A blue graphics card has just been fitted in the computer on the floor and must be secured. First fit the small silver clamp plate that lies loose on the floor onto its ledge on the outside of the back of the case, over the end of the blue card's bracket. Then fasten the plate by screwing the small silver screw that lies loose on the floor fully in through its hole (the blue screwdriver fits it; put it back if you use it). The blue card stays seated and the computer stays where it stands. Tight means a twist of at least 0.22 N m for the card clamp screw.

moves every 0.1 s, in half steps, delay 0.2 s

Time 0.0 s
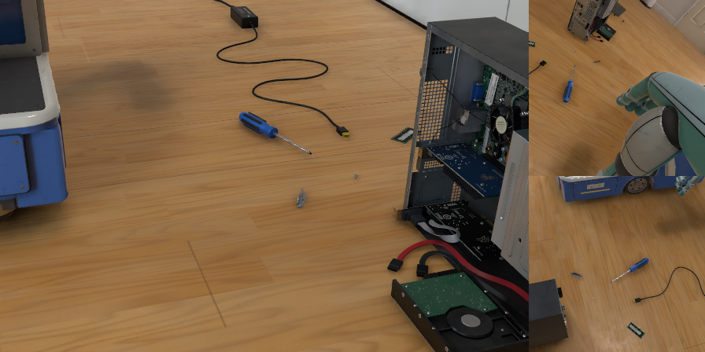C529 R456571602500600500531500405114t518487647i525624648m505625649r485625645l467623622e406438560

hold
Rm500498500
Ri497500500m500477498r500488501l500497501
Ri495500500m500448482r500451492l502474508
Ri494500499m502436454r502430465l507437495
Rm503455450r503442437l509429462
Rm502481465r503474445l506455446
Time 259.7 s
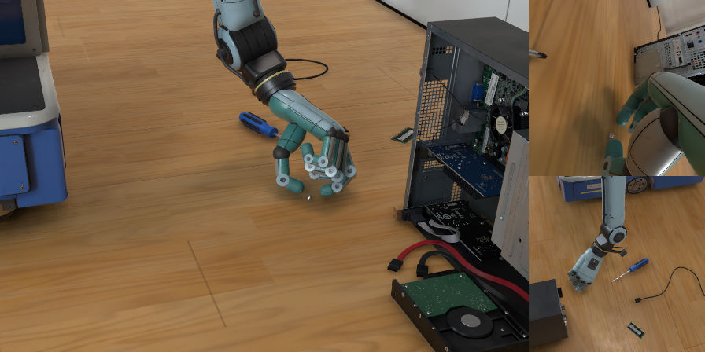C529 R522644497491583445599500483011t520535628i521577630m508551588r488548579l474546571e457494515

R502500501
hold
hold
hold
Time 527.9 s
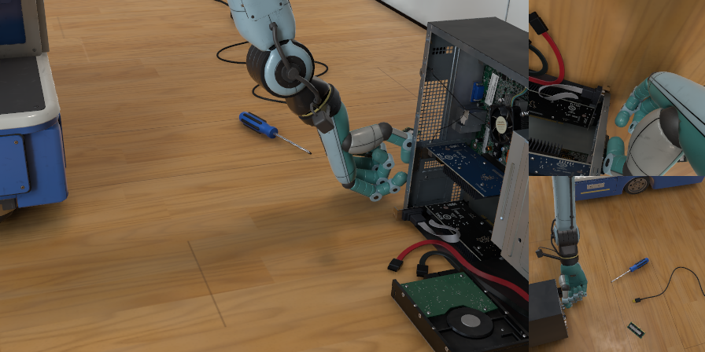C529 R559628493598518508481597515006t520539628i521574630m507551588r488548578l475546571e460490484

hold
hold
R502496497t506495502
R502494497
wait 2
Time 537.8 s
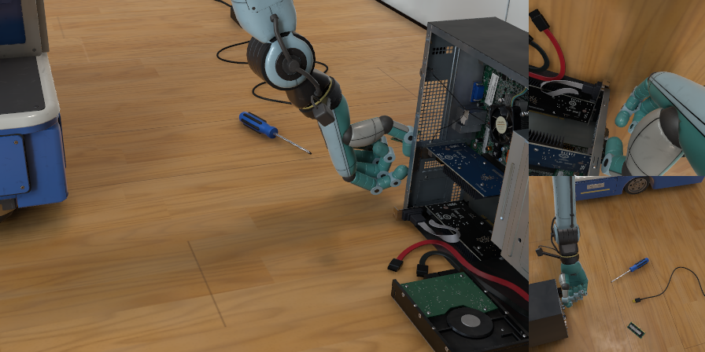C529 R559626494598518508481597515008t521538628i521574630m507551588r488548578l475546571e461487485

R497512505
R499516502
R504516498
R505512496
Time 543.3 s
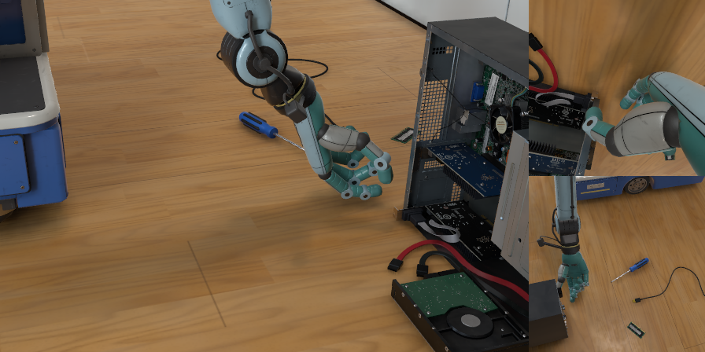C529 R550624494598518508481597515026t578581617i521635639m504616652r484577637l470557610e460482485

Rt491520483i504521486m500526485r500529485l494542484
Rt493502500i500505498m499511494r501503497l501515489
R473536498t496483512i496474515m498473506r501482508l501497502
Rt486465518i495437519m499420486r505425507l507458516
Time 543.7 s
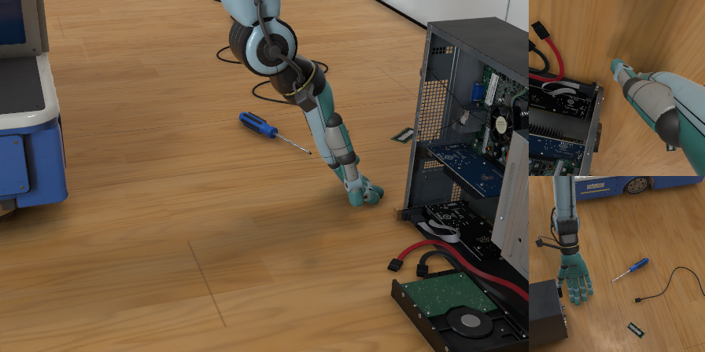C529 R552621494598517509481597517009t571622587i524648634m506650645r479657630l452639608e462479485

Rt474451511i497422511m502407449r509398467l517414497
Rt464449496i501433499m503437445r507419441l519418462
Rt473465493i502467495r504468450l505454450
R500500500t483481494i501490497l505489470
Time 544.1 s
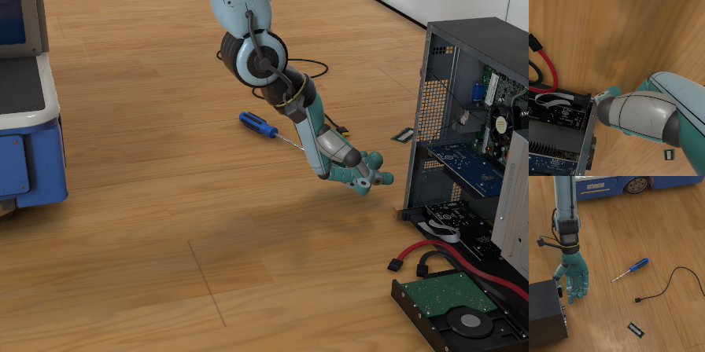C529 R550625493598518509481597515000t543573603i519568651m507554603r487552604l467556605e460482485

Rt493494500i500496499m500499493r500499492l504500493
R502498501499500497500t496497498i500498500m500500494r500500494l502500496
R507496497497494489500
R511496493494488482500
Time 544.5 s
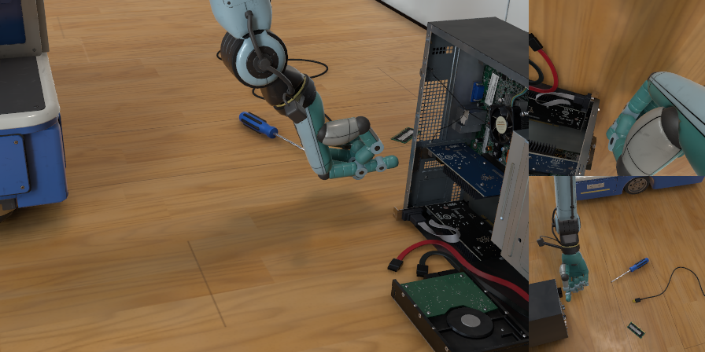C529 R550625493598518508481597515000t526553598i520558648m507552590r488547580l473546574e460482485

R516494489496488483500
R520494491
R519492493499496494500
R518492494
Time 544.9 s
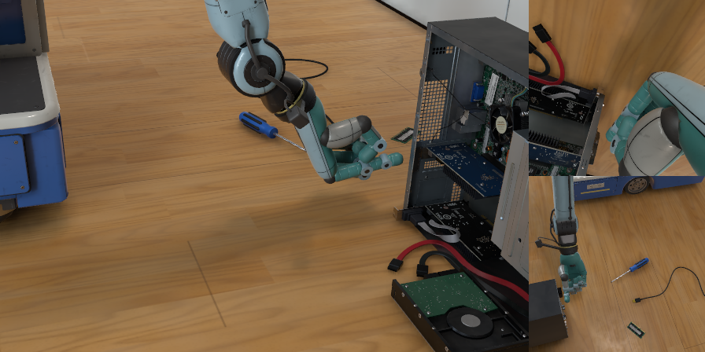C529 R552624492599510513488598513000t525552596i521555648m507552589r488548579l473546571e459486483

hold
R506498499
hold
hold
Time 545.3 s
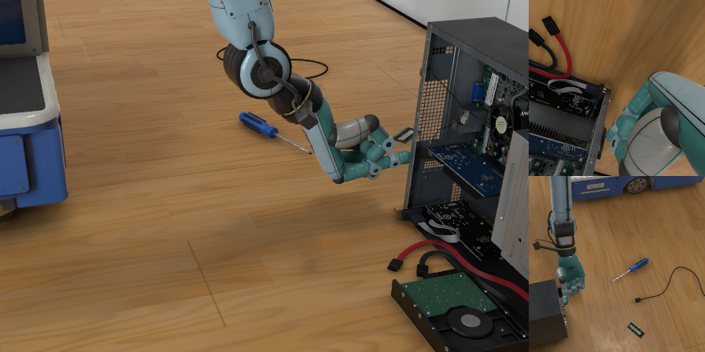C529 R554623492599509514489599512000t525552596i521555648m507552589r488548579l473546571e460486482

hold
R500500500
hold
hold
R503500499
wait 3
R501498498
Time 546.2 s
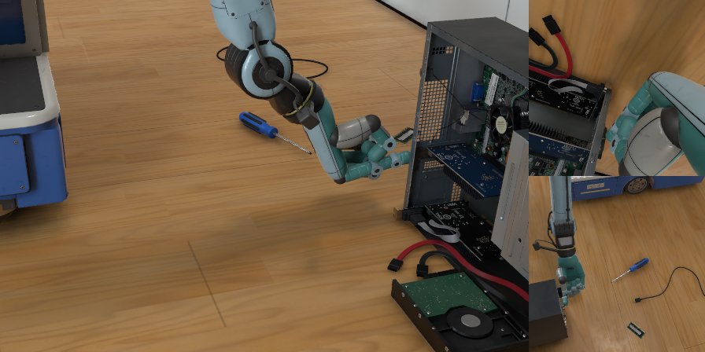C529 R555623492599510514489599512000t525552596i521555648m507552589r488548579l473546571e460486482

hold
Ri500502501
R503500499
hold
Ri499502500
Ri499501500
Ri500499500
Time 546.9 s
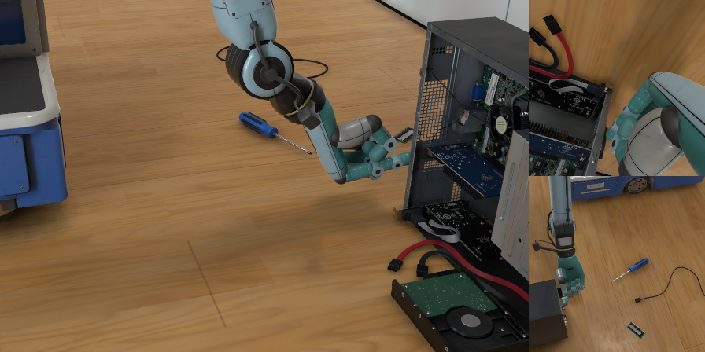C529 R555623492599510514489599512000t525552596i521557648m507552589r488548579l473546571e460486482

Ri500499500
Ri500499500
hold
R503498499i500501500
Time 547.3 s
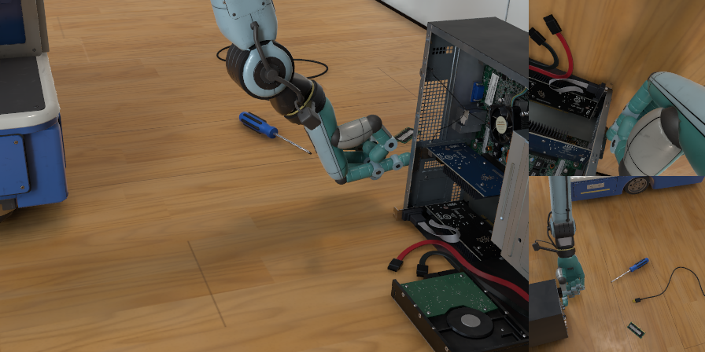C529 R555623492599510514489599512000t525552596i520557648m507552589r488548579l473546571e460486482

hold
hold
hold
R504498498
Ri499504501
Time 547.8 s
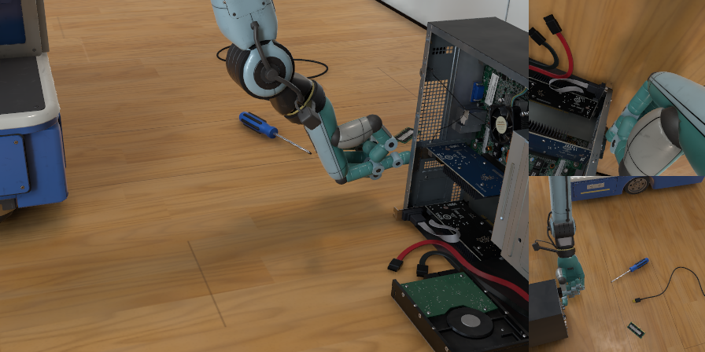C529 R555623491599510514489599512000t525552596i521555647m507552589r488548579l473546571e460486482

hold
hold
Ri499505502
R506498499
Ri499505502
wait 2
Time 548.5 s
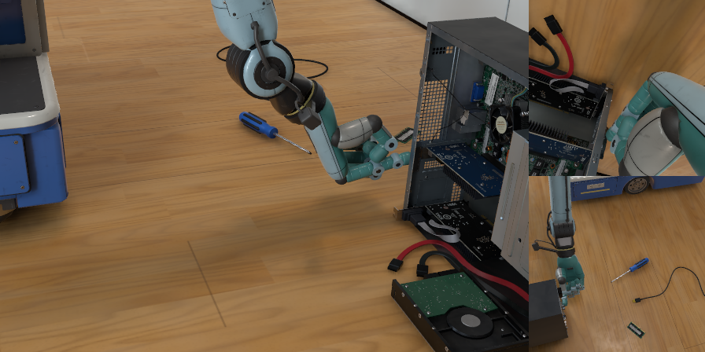C529 R555623491599510514489599512000t525552596i520557648m507552589r488548579l473546571e460486482

Ri500501500
R506498499
Ri499503501
Ri500501500
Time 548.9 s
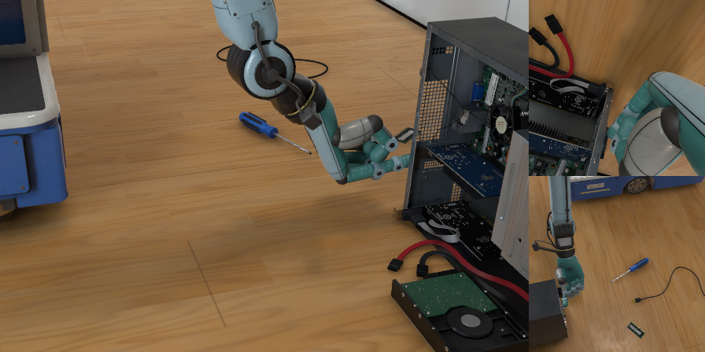C529 R555623491599510514489599512000t525552596i520561649m507552589r488548579l473546571e460486482

Ri500499500
hold
Ri500498500
Ri500497499
R506498499i500496499
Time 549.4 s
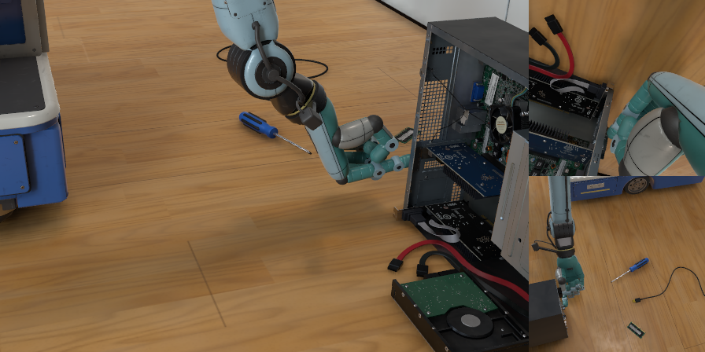C529 R555623491599510514488599512000t525552596i520560649m507552589r488548579l473546571e460486482

R506496499i500497499
R506494499i501495498
R506492499
hold
Ri500499500
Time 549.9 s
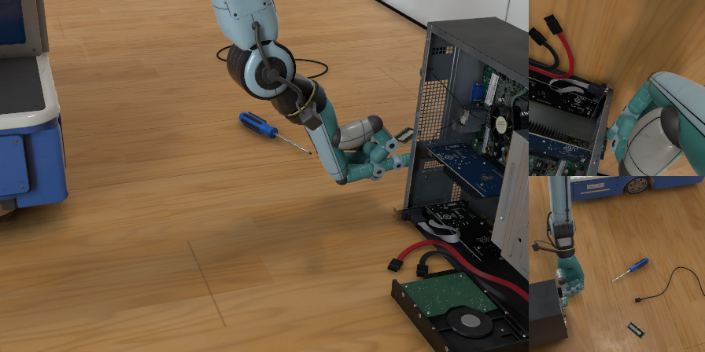C529 R555623491599510514488599512000t525552596i521557648m507552589r488548579l473546571e460486482

hold
hold
R507494500i500502501
R507492500
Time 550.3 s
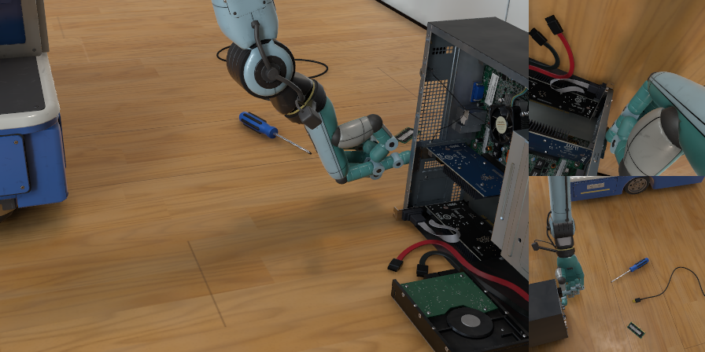C529 R555622491599510514488599512000t525552596i521554647m507552589r488548579l473546571e460485482

Ri499502501
R507492500i499502501
hold
Ri499502501
hold
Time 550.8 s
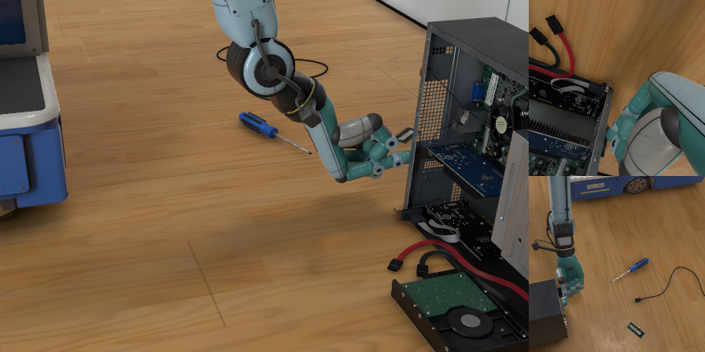C529 R555622491599510514488599512000t525552596i521556648m507552589r488548579l473546571e460485482

hold
R507494500i500501500
R507492500i500499500
hold
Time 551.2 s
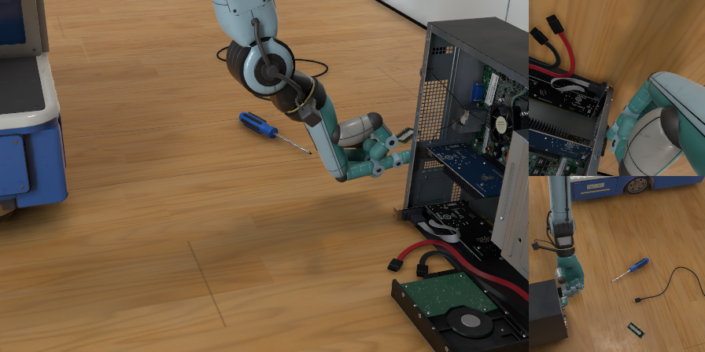C529 R555622491599510514488599512000t525552596i520557648m507552589r488548579l473546571e460485482

Ri500499500
Ri500501500
hold
hold
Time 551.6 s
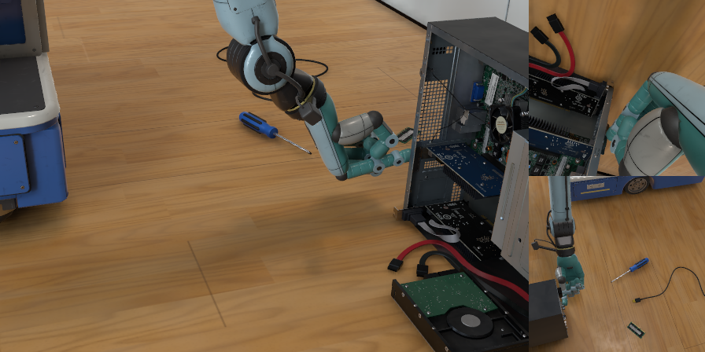C529 R555621491599510514488599512000t525552596i520557648m507552589r488548579l473546571e460484482

Ri499503501
hold
R504496498
R504494498i499502501
hold
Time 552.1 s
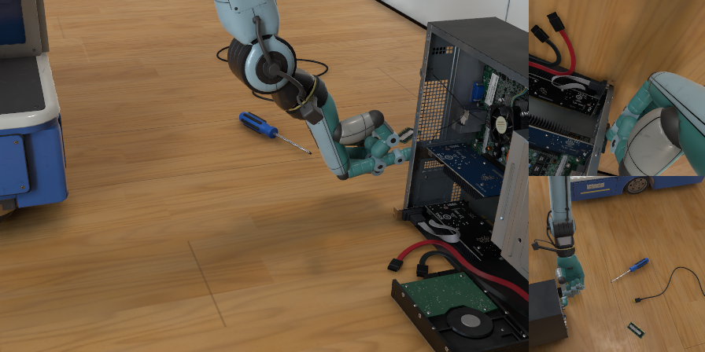C529 R555621492599510514489599512000t525552596i520557648m507552589r488548579l473546571e460484482

hold
Ri500499500
Ri500499500
hold
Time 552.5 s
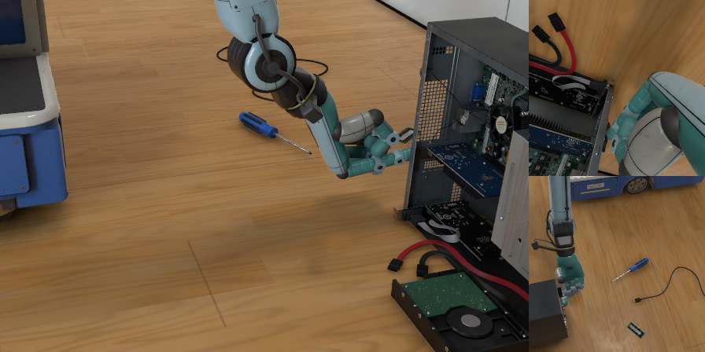C529 R555620491599510514488599512000t525552596i520558649m507552589r488548579l473546571e460483482

hold
R497500501
R493502503
R489510503
R489516503
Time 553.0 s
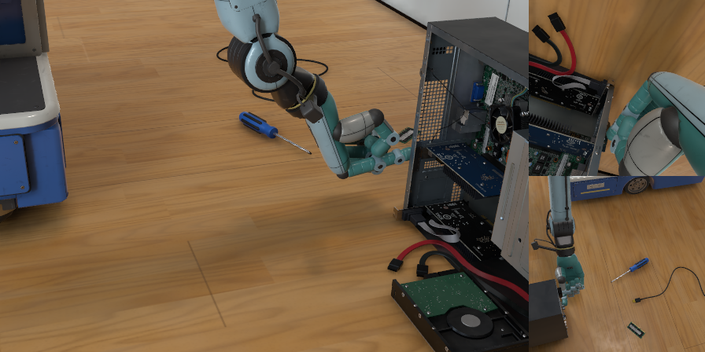C529 R555620491599510514489599512000t525552596i520558649m507552589r488548579l473546571e460483482

R493520500
R499520502
R504516500
R507510500
